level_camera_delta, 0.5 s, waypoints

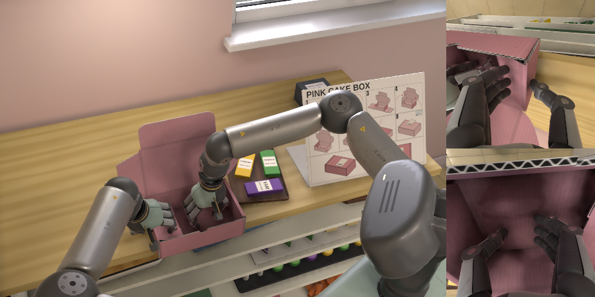R -16 1037 877, -9 99 11, -93 -5 -37, 45, tips 0 -32 145, 23 31 146, 0 31 147, -23 31 146. L -140 986 793, 21 88 42, -91 33 -23, 30, tips 0 23 145, 23 -27 148, 0 -25 146, -23 -25 147. Base. Camera 1920, 2 67 75, 100 -3 0

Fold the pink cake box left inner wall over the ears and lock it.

R501511499502500498502t500498500i500513503m500500500r500500500 L502524506486493518498t500505500i500508498m500500500r500500500 B500500500
